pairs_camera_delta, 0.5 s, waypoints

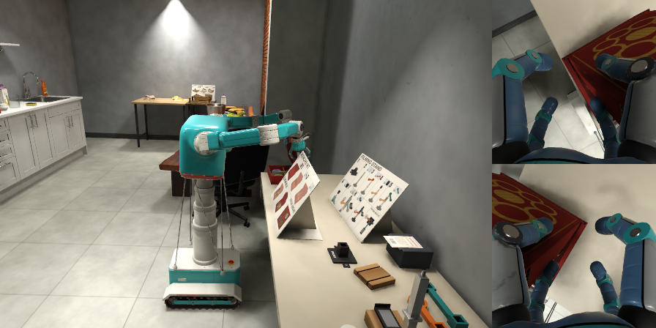R 315 -37 1759, 23 76 61, -21 65 -73, 60, tips 0 -37 124, 37 0 123, 0 36 123, -34 0 123. L 307 -108 1963, 26 97 1, 30 -6 -95, 60, tips 0 37 123, 37 0 123, 0 -36 123, -36 0 124. Base. Camera 700, 3 -95 -32

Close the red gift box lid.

R: position x=-9 y=+5 z=+2 rotation rx=+1.0 ry=+0.6 rz=-0.1 grip=+1 thumb thumb_x=+0 thumb_y=+0 thumb_z=+0 index index_x=+0 index_y=+0 index_z=+0 middle middle_x=+0 middle_y=+0 middle_z=+0 ring ring_x=-6 ring_y=+0 ring_z=+1 | L: position x=-10 y=+6 z=+0 rotation rx=-1.1 ry=-0.3 rz=-0.6 grip=+1 thumb thumb_x=+0 thumb_y=+0 thumb_z=+0 index index_x=+1 index_y=+0 index_z=+0 middle middle_x=+0 middle_y=+0 middle_z=+0 ring ring_x=-2 ring_y=+0 ring_z=-1 | base forward=+0 left=+0 turn_left=+0.0
